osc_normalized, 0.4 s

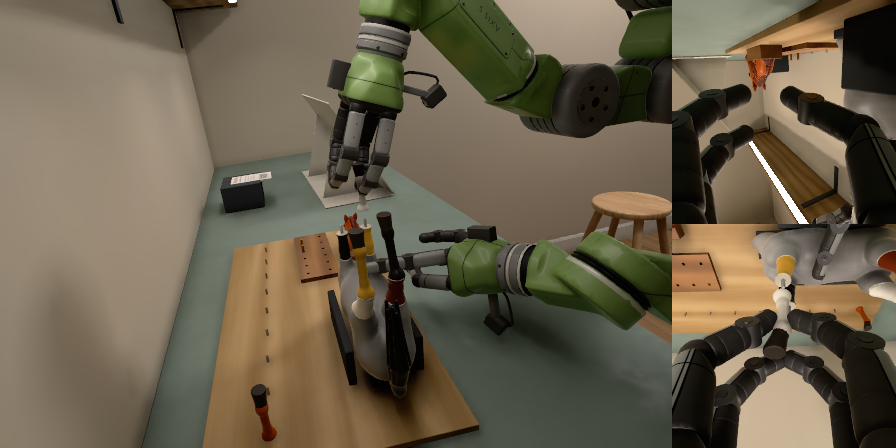R 581 -202 216, 34 -5 -94, 14 99 0, 6, tips 19 -12 146, 18 10 146, -18 5 145, -18 -5 145. L 492 -208 79, 35 -91 -22, 94 34 8, 21, tips 18 4 145, 18 -33 147, -18 -33 146, -18 108 124. Base. Camera 733 260 359, -24 -89 -38, -94 31 -12

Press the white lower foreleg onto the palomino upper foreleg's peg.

[0.000, -0.001, -0.023, 0.000, 0.000, 0.000, 1.00, 0.000, 0.000, 0.000, 0.000, 0.000, 0.000, 0.000, 0.000, 0.000, 0.000, 0.000, 0.000, 0.000, 0.000, 0.000, 0.000, 0.000, 0.000, 0.66, 0.000, 0.000, 0.000, 0.000, 0.000, 0.000, 0.000, 0.000, 0.000, 0.000, 0.000, 0.000, 0.000, 0.000, 0.000]
